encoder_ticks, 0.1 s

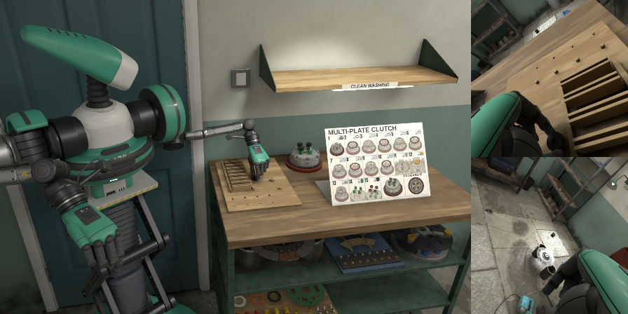R joints 112 71 -98 124 69 -63 48, 485 -202 278, 13 2 -99, 97 21 13, 5, tips 15 32 125, 16 61 126, 7 43 74, -10 40 66, -21 39 59. L joints -42 20 73 102 85 -87 -71, 106 583 28, -1 0 -100, -95 30 1, 9, tips 15 -30 124, 15 -63 125, 6 -44 69, -10 -40 61, -21 -40 55. Torso joints 314. Base. Camera 1076 -389 801, -67 59 -44, 66 75 0
3327,2856,938,3464,2835,1334,2590,5,15,32,125,16,61,126,7,43,74,-10,40,66,-21,39,59,1565,2275,2875,3204,3010,1063,1239,9,15,-30,124,15,-63,125,6,-44,69,-10,-40,61,-21,-40,55,314,0,0,2048

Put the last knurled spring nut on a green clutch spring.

3327,2856,938,3464,2834,1334,2590,5,15,33,125,16,61,126,6,43,74,-10,40,66,-21,39,59,1565,2275,2876,3204,3010,1063,1239,0,16,-43,120,17,-51,121,6,-44,66,-10,-40,58,-21,-40,54,314,0,0,2048
